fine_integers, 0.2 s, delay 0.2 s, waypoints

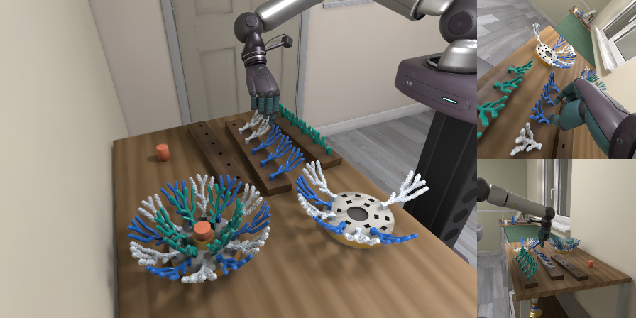R 504 -140 132, 3 1 -100, 5 100 1, 11, tips 15 29 124, 15 65 126, 6 43 74, -10 40 66, -22 39 59. Base. Camera 810 531 508, -25 -78 -57, -94 34 -6
50396,-13959,13248,815,31131,210,1078,1496,2852,12431,1522,6523,12564,643,4337,7427,-1001,4000,6571,-2152,3882,5935,0,0,0

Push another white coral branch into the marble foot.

53195,-21209,12216,838,31151,140,1029,1507,2829,12435,1464,6484,12569,638,4325,7424,-1005,3991,6566,-2099,3880,5826,-69,-3,2
